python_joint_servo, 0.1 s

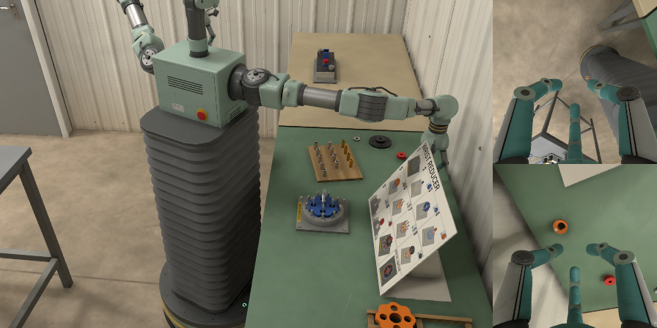R joints 104 85 -122 54 -104 90 53, 314 -752 948, 0 0 -100, 39 92 1, 41, tips 0 -29 147, 25 14 147, -25 14 146. L joints 142 52 -118 124 -90 104 -47, 355 250 1196, 0 0 -100, 23 -97 0, 45, tips 0 31 147, 27 -15 147, -27 -15 147. Torso joints 425. Base. Camera -1161 -959 1965, 67 45 -59, 53 -85 -4
right.servo_j([1.814, 1.485, -2.135, 0.939, -1.820, 1.578, 0.928])
right.gripper.move(0.041)
right.move_thumb(0.000, -0.029, 0.147)
right.move_index(0.025, 0.014, 0.147)
right.move_middle(-0.025, 0.014, 0.146)
left.servo_j([2.477, 0.911, -2.064, 2.169, -1.571, 1.821, -0.813])
left.gripper.move(0.045)
left.move_thumb(0.000, 0.031, 0.147)
left.move_index(0.027, -0.015, 0.147)
left.move_middle(-0.027, -0.015, 0.147)
torso.move(0.425)
base.move(0.000, 0.000, 0.000)

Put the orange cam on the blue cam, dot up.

right.servo_j([1.715, 1.444, -2.139, 0.769, -1.697, 1.540, 1.035])
right.gripper.move(0.042)
right.move_index(0.025, 0.015, 0.147)
left.move_index(0.027, -0.016, 0.147)
